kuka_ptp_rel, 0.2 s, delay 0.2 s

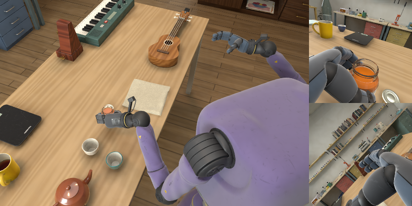R joints 44 36 -21 122 -108 41 -103, 527 -100 312, -4 100 -2, 100 4 3, 83, tips 17 -11 104, 26 92 107, 7 92 107. L joints 13 13 10 126 -20 -80 95, 527 431 86, 77 -3 -64, -4 -100 -1, 52, tips 18 -8 106, 26 -75 106, 7 -76 106. Torso joints 238. Camera -148 547 962, 57 -29 -77, -41 -91 3

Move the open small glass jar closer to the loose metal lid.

R: PTP_REL {A1 0.06, A2 0.00, A3 0.01, A4 0.02, A5 -0.02, A6 0.04, A7 0.06}
L: PTP_REL {A1 -3.06, A2 2.01, A3 -1.76, A4 2.81, A5 5.13, A6 2.15, A7 -1.79}
L: GRIP(37.1)
